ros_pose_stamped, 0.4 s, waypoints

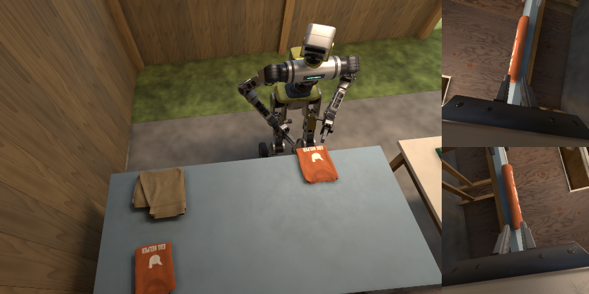R 311 -98 9, 88 47 0, 0 0 100, 22. L 313 88 9, 88 -47 0, 0 0 -100, 22. Base. Camera 1149 -538 1426, -52 -1 -85, 8 99 -6
right_pose: {position: {x: 0.3108, y: -0.0984, z: 0.0086}, orientation: {x: 0.363, y: 0.606, z: 0.607, w: 0.364}}
right_gripper: {position: 0.0218}
left_pose: {position: {x: 0.3128, y: 0.0881, z: 0.0090}, orientation: {x: -0.364, y: 0.607, z: -0.606, w: 0.363}}
left_gripper: {position: 0.0219}
base: {forward: 0.0000, left: 0.0000, turn_left: 0.000}

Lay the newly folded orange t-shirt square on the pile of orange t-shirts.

right_pose: {position: {x: 0.3141, y: -0.0972, z: 0.0086}, orientation: {x: 0.363, y: 0.606, z: 0.607, w: 0.364}}
right_gripper: {position: 0.0650}
left_pose: {position: {x: 0.3165, y: 0.0864, z: 0.0082}, orientation: {x: -0.363, y: 0.604, z: -0.608, w: 0.364}}
left_gripper: {position: 0.0652}
base: {forward: 0.0002, left: 0.0000, turn_left: 0.000}
